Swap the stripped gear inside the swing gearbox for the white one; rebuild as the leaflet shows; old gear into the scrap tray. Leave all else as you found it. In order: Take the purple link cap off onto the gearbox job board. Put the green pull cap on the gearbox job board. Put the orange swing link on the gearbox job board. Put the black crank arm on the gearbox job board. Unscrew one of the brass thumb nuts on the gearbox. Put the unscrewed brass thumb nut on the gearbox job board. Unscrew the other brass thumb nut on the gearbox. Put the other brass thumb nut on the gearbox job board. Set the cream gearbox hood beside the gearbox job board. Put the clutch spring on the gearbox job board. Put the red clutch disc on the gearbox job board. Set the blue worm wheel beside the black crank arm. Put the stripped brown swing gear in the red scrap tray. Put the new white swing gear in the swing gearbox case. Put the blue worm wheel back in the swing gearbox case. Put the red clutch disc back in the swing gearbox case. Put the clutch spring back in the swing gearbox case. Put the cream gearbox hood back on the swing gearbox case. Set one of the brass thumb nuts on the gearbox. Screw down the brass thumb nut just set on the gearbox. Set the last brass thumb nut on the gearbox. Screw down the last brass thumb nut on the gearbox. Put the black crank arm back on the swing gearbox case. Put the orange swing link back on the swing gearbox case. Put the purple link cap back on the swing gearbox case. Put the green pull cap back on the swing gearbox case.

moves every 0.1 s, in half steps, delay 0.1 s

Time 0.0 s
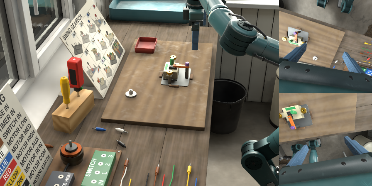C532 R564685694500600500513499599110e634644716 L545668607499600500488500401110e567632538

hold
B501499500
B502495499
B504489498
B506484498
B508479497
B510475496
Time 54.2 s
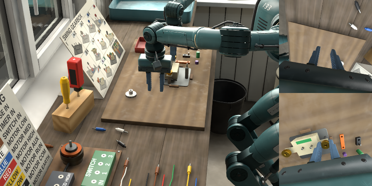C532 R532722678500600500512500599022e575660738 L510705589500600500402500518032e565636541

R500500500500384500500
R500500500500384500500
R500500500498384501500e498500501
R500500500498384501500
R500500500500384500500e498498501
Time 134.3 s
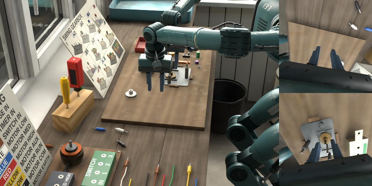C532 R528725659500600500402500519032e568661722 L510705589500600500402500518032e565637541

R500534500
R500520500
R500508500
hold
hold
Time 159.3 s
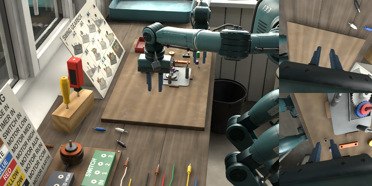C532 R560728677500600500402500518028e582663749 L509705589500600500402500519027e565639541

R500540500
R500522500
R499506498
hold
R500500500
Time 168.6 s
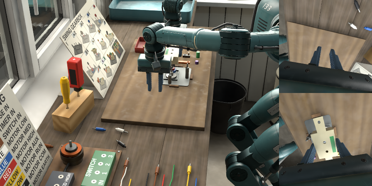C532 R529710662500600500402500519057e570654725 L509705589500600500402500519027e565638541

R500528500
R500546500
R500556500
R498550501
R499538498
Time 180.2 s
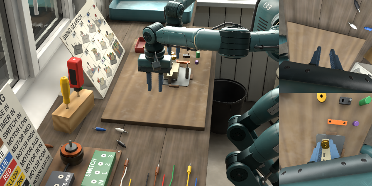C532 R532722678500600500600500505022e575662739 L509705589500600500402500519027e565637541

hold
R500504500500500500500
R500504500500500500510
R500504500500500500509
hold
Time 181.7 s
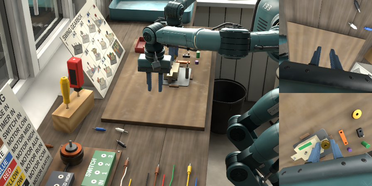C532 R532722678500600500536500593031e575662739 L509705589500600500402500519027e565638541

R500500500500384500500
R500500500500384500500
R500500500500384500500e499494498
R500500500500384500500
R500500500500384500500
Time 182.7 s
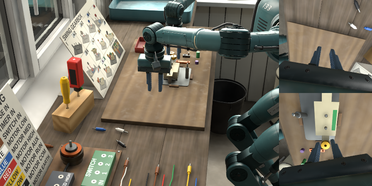C532 R532723678500600500401500483031e575661739 L509705589500600500402500519027e565638541

R500500500501384502500
R502500499500384500500
R501500502500384500500e499498498
R498500501500384500500
R500500500500384500500
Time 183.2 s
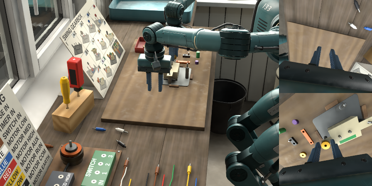C532 R532722678500600500466500406031e575661739 L509705589500600500402500519027e565638541

R500502500500382500500e499498498
R500500500498382501500
R500498500498392501469
R500500500500432500500
R500500500500472500500
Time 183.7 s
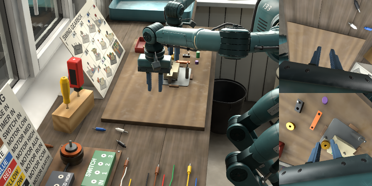C532 R532722678500600500561500421025e575661739 L509705589500600500402500519027e565638541

hold
R500500500500508500500
R500500500500548500500e497494497
R500502500500590500500
R500502500500612500500
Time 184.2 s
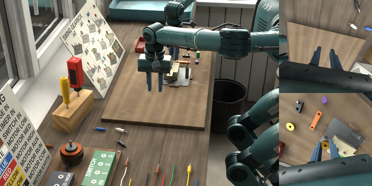C532 R532722678500600500547500412022e575661739 L509705589500600500402500519027e565638541

R500500500500616500500
R500502500500616500500e499498498
R500502500500616500500
R500502500500618500500
R500500500499616498500e499500498
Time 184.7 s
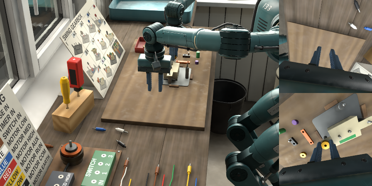C532 R532722678500600500447500415022e575661739 L509705589500600500402500519027e565638541

R500500500499616498500
R500502500500616500500
R500500500499618498500e499502498
R500500500499618498500
R500500500500616500500
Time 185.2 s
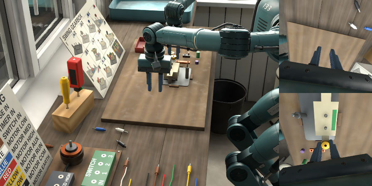C532 R532723678500600500400500506022e575661739 L509706589500600500402500519027e565638541

R500500500500616500500e499496498
R500500500499616498500
R500500500499616498500
R500500500499616498500
R500500500499616498500e500502500
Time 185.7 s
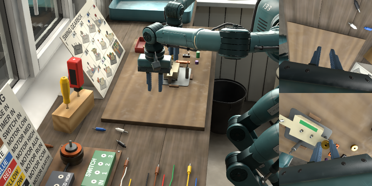C532 R532723678500600500456499590022e575661739 L509705589500600500402500519027e565638541

R500500500499616498500
R500500500499616498500
R500500500500616500500e500502500
R500500500500616500500
R500500500499616498500e500500500
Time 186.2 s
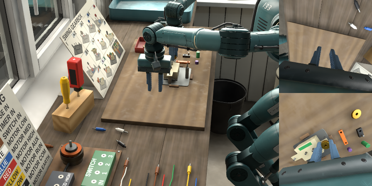C532 R532723678500600501556499583022e575662739 L509705589500600500402500519027e565637541

R500500500500616500500
R500500500500618500500e500500500
R502500499500610500500
R500500500500570500500
hold
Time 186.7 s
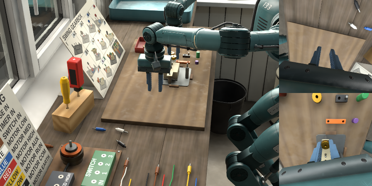C532 R532723678500600500600500497022e575662739 L509705589500600500402500519027e565637541

R500500500500504500500
hold
hold
R500500500500500500510
R500500500500500500509
hold
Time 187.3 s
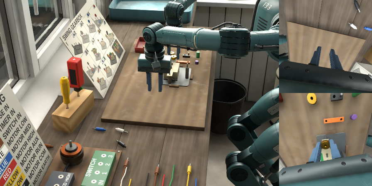C532 R532723678500600500600500492030e575663739 L509705589500600500402500519027e565637541

hold
R500500500500492500500
R500500500500452500500e499496498
R500500500500410500500
R500500500498388501500
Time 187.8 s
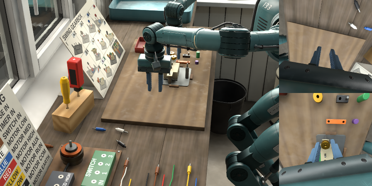C532 R532723678500600500599500515031e575662739 L509706589500600500402500519027e565637541

R500500500498384501500e499498498
R500500500500384500500
R500500500500384500500
R500502500500384500500e497498497
R500500500500384500500
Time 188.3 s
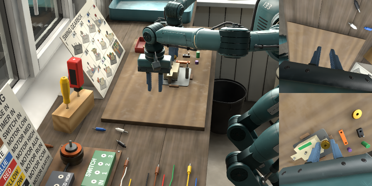C532 R532723678500600500536500593031e575662739 L509706589500600500402500519027e565637541

R500498500500384500500
R500500500500384500500e499494498
R500502500501384502500
R500500500501384502500
R500498500500384500500
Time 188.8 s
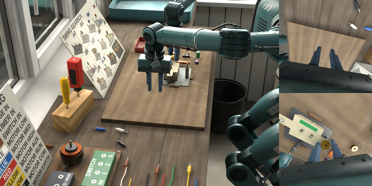C532 R532723678500600500437500577031e575661739 L509706589500600500402500519027e565638541

R500500500500384500500e499496498
R500500500500384500500
R500500500500384500500
R500500500500384500500e500500500
R500500500500384500500
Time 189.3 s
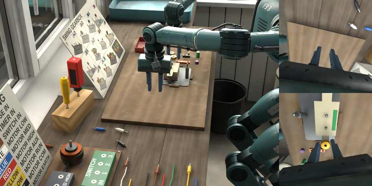C532 R532723678500600500401500483031e575661739 L509705589500600500402500519027e565638541

R500500500498384501500e500492503
R500500500498384501500
R500500500501384502500
R500500500500384500500
R500500500500384500500e500498500
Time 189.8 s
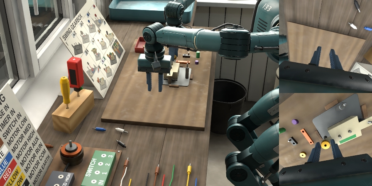C532 R532723678500600500466500406031e575661739 L509705589500600500402500519027e565638541

R500500500500384500500
R500500500500382500500
R500502500500390500469e500496503
R500500500498432501500
R500498500498474501500
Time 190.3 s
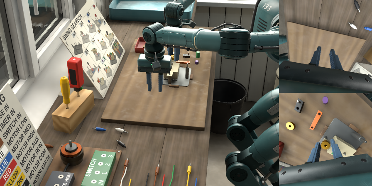C532 R532723678500600500556500417031e575661739 L509706589500600500402500519027e565638541

R500500500500496500500
R500500500500508500500
R500500500500548500500
R500500500500590500500
R500500500500612500500
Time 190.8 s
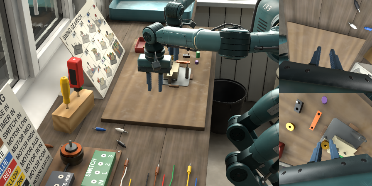C532 R532723678500600500546500411022e575660739 L509705589500600500402500519027e565638541

R500500500500616500500e499498498
R500500500500616500500
R500500500500616500500
R500500500499616498500
R500500500499616498500e499498498
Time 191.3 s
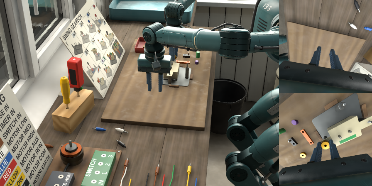C532 R532723678500600500446500416022e575661739 L509705589500600500402500519027e565638541

R500500500499616498500
R500500500500618500500
R500500500499616498500
R500500500499616498500e499498498
R500500500499616498500
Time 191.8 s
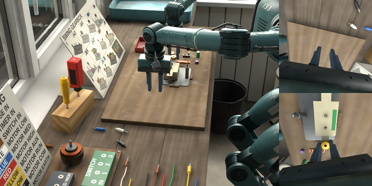C532 R532723678500600500400500505022e575662739 L509705589500600500402500519027e565638541

R500500500499618498500
R500500500499616498500
R500500500499616498500e499498498
R500500500499616498500
R500500500499618498500
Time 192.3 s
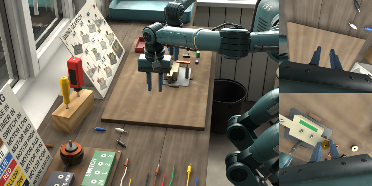C532 R532723678500600500446500584022e575662739 L509705589500600500402500519027e565638541

R500500500499618498500
R500500500499616498500e500500500
R500500500499616498500
R500500500500616500500
R500500500500616500500e500502500
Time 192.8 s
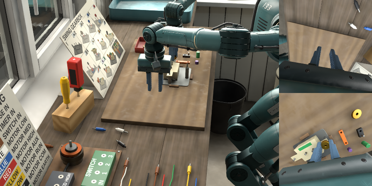C532 R532723678500600500556499583022e575662739 L509705589500600500402500519027e565637541

R500500500500616500500
R500500500500618500500e500500500
R500500500500610500500
R500500500498570501500
hold
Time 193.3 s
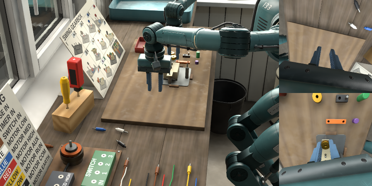C532 R532723678500600500600500497022e575663739 L509705589500600500402500519027e565637541

R500500500500504500500
hold
hold
R500500500500500500510
R500500500500500500509
hold
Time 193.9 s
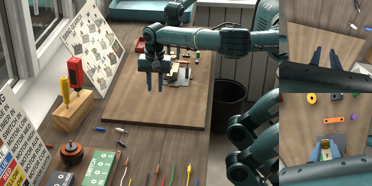C532 R532723678500600500600500492030e575663739 L509705589500600500402500519027e565637541

hold
R500500500500492500500
R500500500500452500500e499494498
R500500500500410500500
R500498500500390500500
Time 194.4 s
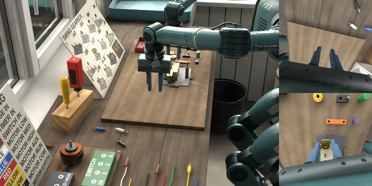C532 R532723678500600500599500515031e575662739 L509705589500600500402500519027e565637541

R502500499500384500500e499498498
R500500500500384500500
R500500500500384500500
R500500500500384500500e499498498
R500500500500384500500
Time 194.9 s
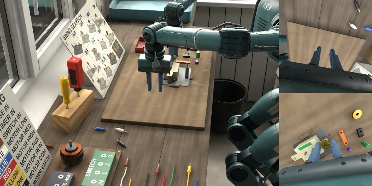C532 R532723678500600500536500593031e575662739 L509705589500600500402500519027e565637541

R500498500500384500500e499494498
R500500500500384500500
R500500500500382500500
R500502500500382500500e499496498
R500500500500384500500
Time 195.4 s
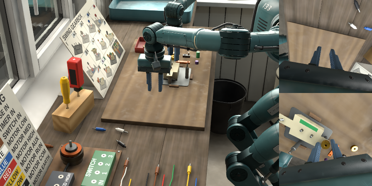C532 R532723678500600500436500577031e575662739 L509705589500600500402500519027e565638541

R500500500500384500500
R500500500498384501500
R500500500498384501500e500494503
R500500500501384502500
R500498500501384502500
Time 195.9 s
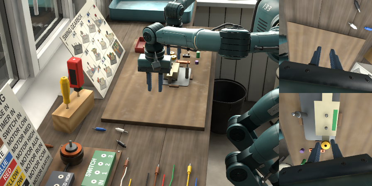C532 R532723678500600500402500483031e575661739 L509706589500600500402500519027e565638541

R500500500500384500500
R500500500500384500500e500498500
R500500500500384500500
R500500500500384500500
R500502500500384500500e500500500
